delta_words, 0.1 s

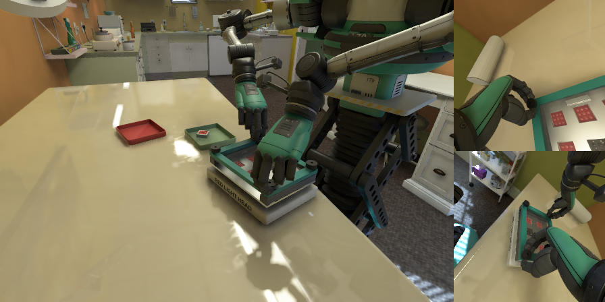R 79 284 633, 0 100 -1, 24 -1 -97, 22, tips 15 27 124, 24 64 125, 6 63 125, -11 40 66, -22 39 59. L 86 287 402, 1 100 1, 65 -2 76, 16, tips 13 -31 123, 23 -63 124, 6 -61 123, -10 -40 62, -21 -39 56. Base. Camera 380, 0 47 88, 100 -1 0

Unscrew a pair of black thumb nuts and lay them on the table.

R left 1 ccw 9 close 20t502522494i499491497m499491496r501500497l501501497 L left 3 down 1 near 3 tipnear 1 ccw 28 close 15t505478492i499509497m500506497r500500497l500500498 B500500500
